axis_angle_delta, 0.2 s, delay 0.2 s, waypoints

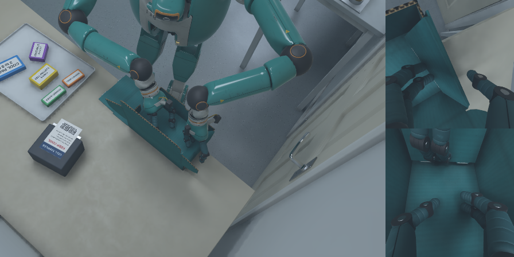R 483 162 873, 32 58 -75, 93 -32 15, 36, tips 0 -26 145, 12 26 147, -12 27 146. L 528 284 902, 24 23 -94, 66 68 33, 65, tips 0 40 145, 12 -48 144, -12 -36 147. Base. Camera 992 248 1963, -45 0 -89, -34 93 17

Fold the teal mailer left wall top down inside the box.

right position: 0.2 -0.1 -1.2; rotation: -0.95 -0.29 -0.09 1.0; gripper: 4.5; thumb: 0.0 -0.7 0.2; index: 0.0 0.1 0.0; middle: 0.0 0.0 0.1
left position: 0.2 -0.1 1.3; rotation: 0.50 -0.60 -0.62 18.3; gripper: 4.9; thumb: 0.0 0.0 0.0; index: 0.0 1.3 0.3; middle: 0.0 -0.1 0.0
base: 0.0 0.0 0.0
